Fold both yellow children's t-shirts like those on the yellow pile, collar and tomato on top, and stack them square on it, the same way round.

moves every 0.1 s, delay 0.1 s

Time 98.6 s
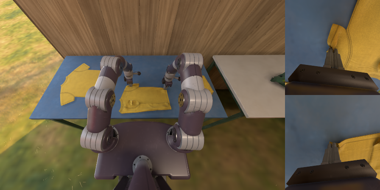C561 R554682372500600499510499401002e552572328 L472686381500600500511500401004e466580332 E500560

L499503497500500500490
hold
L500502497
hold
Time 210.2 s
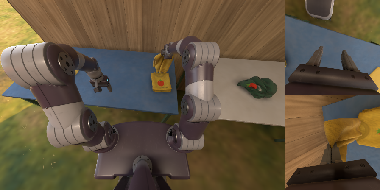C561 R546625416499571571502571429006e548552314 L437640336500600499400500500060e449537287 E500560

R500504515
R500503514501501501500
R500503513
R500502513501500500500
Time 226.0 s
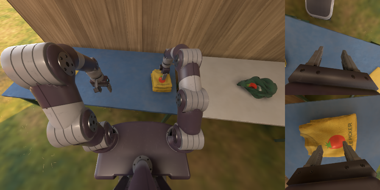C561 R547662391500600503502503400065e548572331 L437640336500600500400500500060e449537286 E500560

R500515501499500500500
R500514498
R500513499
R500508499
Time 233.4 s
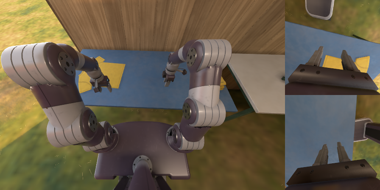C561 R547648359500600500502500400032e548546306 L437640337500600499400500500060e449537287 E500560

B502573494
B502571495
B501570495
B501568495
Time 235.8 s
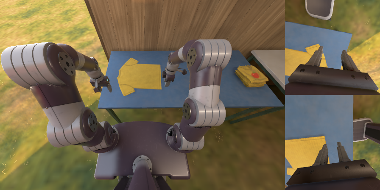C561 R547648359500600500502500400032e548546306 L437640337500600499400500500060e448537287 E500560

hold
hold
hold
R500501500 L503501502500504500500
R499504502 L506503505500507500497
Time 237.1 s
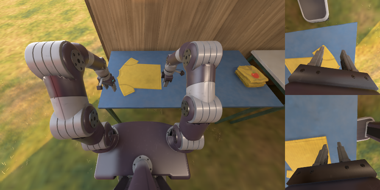C561 R546655363500600499500499400032e547551313 L444646345499600499407500536054e451541296 E500560

R498510505 L511510510500517500500
R499510505500501500500 L510511510500517499500
R499510506500501500500 L510512510501517499500
R498510506 L510512510501517500495
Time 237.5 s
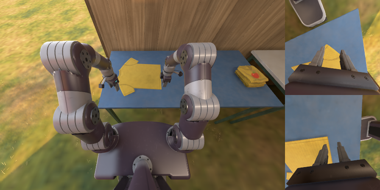C561 R545659366500600499499499400032e547555316 L449651350500600499419500559050e452545302 E500560

R498510506501501500500 L510513509500518500500
R498510506 L510513509500518500500
R498510506500501500500 L509514509501517500500
R499510506500501500500 L509514508501517500496
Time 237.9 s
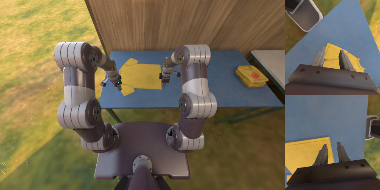C561 R544664369500600500498500400032e546559320 L453657354500600499438500578045e455550308 E500560

R499510506500501500500 L508514508501517500500
R499510506501501500500 L508513507501517500500
R498509506501501500500 L508513507500517500500
R498509505 L507513506500517500497
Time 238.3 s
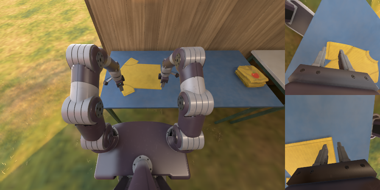C561 R544669372500600500496500400032e546563323 L457664358499600500460500592041e456554313 E500560

R499509505500501500500 L506513506501516499500
R499509505 L505513506501514499500
R498508505500501500500 L505513505500513500500
R498507505501501500497 L505513504500513500500
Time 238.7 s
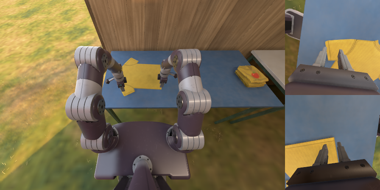C561 R543673375500600500495500400032e545567326 L459670361500600500482500598038e458559318 E500560

R499506504 L504512503501512500500
R499506503 L503511502501511500500
R499505503500501500500 L503510502501510500500
R499504502 L502508502500509500500
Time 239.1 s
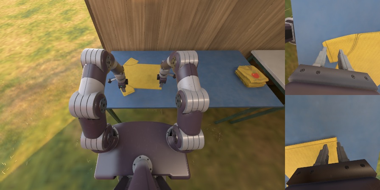C561 R543676377500600500494500400029e545570328 L461676363500600500500500600038e459563321 E500560

R499502501 L501504501
hold
L500499499
hold
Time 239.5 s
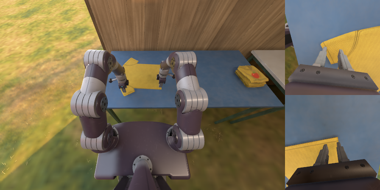C561 R542677377500600500493500400029e545571328 L461677363500600500506500600038e459565322 E500560

R501500499 L500500499
R501503499 L500503499
R500506499 L499506499
R500509499 L499508498
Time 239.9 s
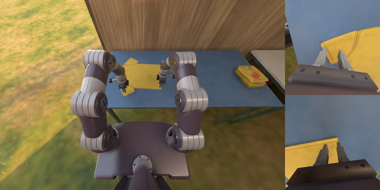C561 R542679377500600500493500400029e545572329 L461679363500600500506500600038e459566322 E500560

R500510499 L499510497
R500510499 L499511497
R500510500 L499510498
R500509500 L499509498501501500500
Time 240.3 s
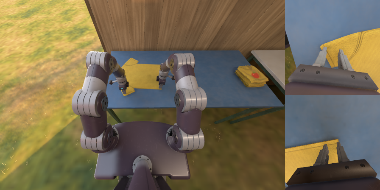C561 R542683377500600500493500400029e545575330 L461683363500600500506500600038e459569324 E500560

R501507499 L499508498
R501504499500500501500
R500501499
hold
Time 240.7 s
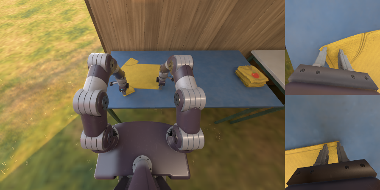C561 R543686378499600500493500400029e545577331 L461686362500600500507500600038e459570325 E500560

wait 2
R500500499 L500500499
R500501499 L500502499
R500501499 L500502499
R500501499 L500502499
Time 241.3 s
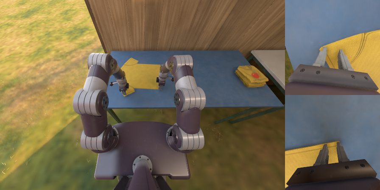C561 R543686378499600500493500400029e545577331 L461687362500600500507500600038e459571325 E500560

L499503499
R500502499 L499502499
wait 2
L500502499
R500502499500500500496 L500502499500500500493
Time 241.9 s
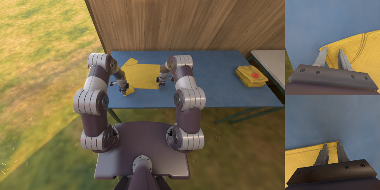C561 R543687378499600500493500400029e545577332 L461687363500600500507500600038e459571325 E500560

hold
hold
R500501498
R500501498499500500496 L500502499500500501496
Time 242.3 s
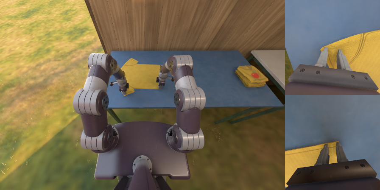C561 R543686378500600501493501400025e545577331 L461687363501600500507500600031e459571325 E500560

R500502499
R500502499500500500496 L500502499500500500495
hold
R500502498500500500496 L499502499500500500495
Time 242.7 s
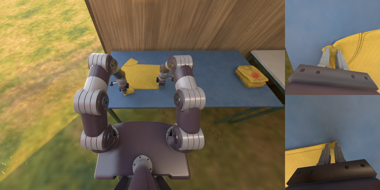C561 R543687378500600501494501400017e545577332 L461687363500600500507500600022e459571325 E500560

hold
R500502498499500500497 L500502498500500500495
hold
R500502498499500500497 L500502499500500500496
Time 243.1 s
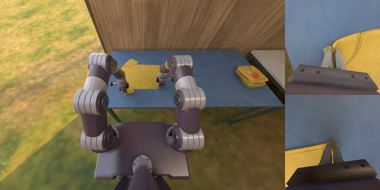C561 R543687378500600500494500400006e545577332 L461687363500600500507500600009e459571325 E500560

hold
R500502499500500501497 L500502499500500500497
hold
hold
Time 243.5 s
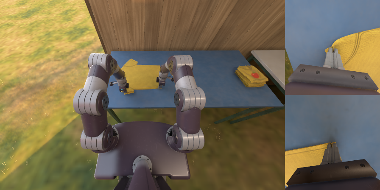C561 R543687378499600500494500400004e545577332 L461687363500600501507499600004e459571326 E500560

hold
hold
hold
hold
hold
hold
hold
hold
hold
L500503498
hold
L500502498
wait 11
L500503499
hold
L500502498
hold
hold
hold
hold
hold
hold
hold
hold
hold
L500503499
hold
L500502498
hold
hold
hold
hold
hold
hold
hold
hold
hold
L500503499
hold
L500502498
hold
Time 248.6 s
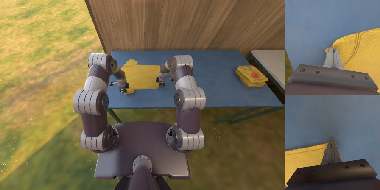C561 R543687378499600500494500400004e545577332 L461687363500600501507499600004e459571325 E500560

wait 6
R500499496 L500500496
R500497493 L500497492
R500496491499501499500 L500495490
R500494490 L500494489499499501500
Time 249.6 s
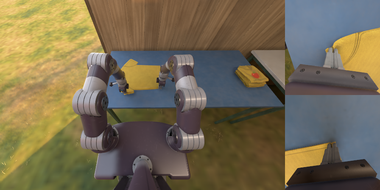C561 R543685375500600500493500400004e545575330 L461685359500600500507500600004e459569323 E500560

R500496488 L500495488
R500498488500499500500 L501498486
R500499488 L501499486
R500499487 L500499486500499500500
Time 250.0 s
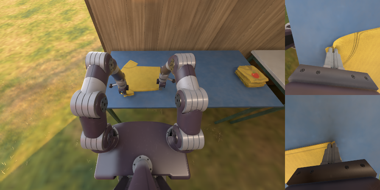C561 R543685371500600500494500400004e545572328 L461685355499600500506500600004e459566321 E500560

R500499486500499500500 L500499484
R500499485 L500499483
R500499485 L501499483
R500499485499499500500 L501499483500499500500
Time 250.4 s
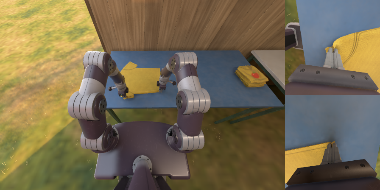C561 R543685365500600500495500400004e545570326 L461684348500600500505500600004e460564319 E500560

R500500484 L500499482
R500500483 L500499482
R500499483500499500500 L500499481500499500500
R500499483 L500499480
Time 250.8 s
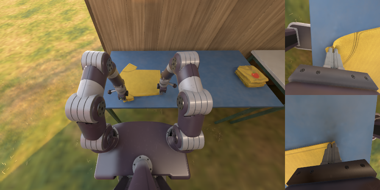C561 R543685357500600500496500400004e545567324 L461684340500600500503500600004e460562316 E500560

R500499483500499500500 L500499481499499500500
R500499483 L500500481499499500500
R500499482 L501500481
R500499483500499500500 L501499480500499500500
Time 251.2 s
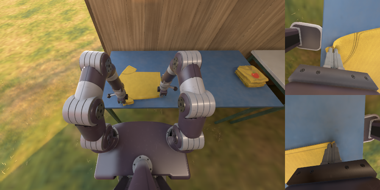C561 R543685351500600500497500400004e545565321 L462684333500600500502500600004e460560314 E500560

R500499484 L500499480
R500500483499499500500 L500499482
R500499484 L500499482
R500499484500499500500 L500499482500499500500
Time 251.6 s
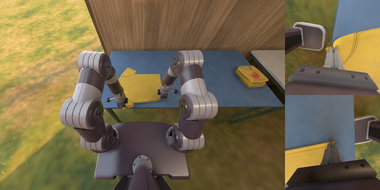C561 R543685344500600499499499400004e544563319 L462684324500600500501500600004e461559311 E500560

R500499485500499500500 L500500483
R500499485 L500500484
R500500487 L500499485500499500500
R500500487 L500499485
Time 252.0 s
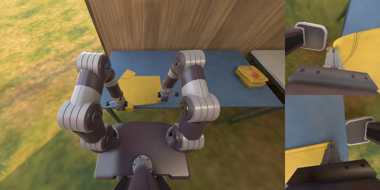C561 R543685339500600500499500400004e544561317 L462684318500600500500500600004e461558308 E500560

R500499489500499500500e500499499 L500500487e500500491
R500499490e500497499 L500500489e500501491
Re500498499 Le500500495
L500499498
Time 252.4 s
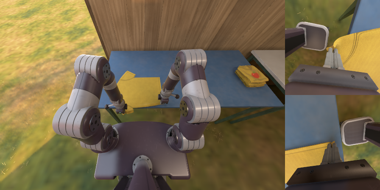C561 R543684335500600500500500400004e544560317 L462684314500600500500500600004e461557305 E500560

hold
R500499499
hold
hold
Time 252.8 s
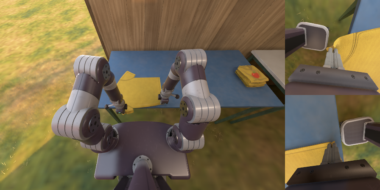C561 R543684335500600500500500400004e544560316 L462684314500600500500500600004e461557304 E500560

hold
hold
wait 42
R500498500 L500494500
R500496500e500499499 L500489500501499500500e500490501
